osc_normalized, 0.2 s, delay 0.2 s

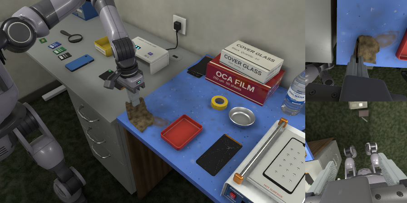R 403 11 392, 0 0 -100, 0 -100 0, 94. L 300 460 76, 10 0 -100, 99 -6 10, 3. Camera 798 97 667, -53 48 -70, 70 71 -5

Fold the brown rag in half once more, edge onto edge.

[0.000, 0.000, 0.000, 0.000, 0.000, 0.000, -1.00, 0.091, -0.003, -0.038, 0.002, 0.220, 0.013, 1.00]
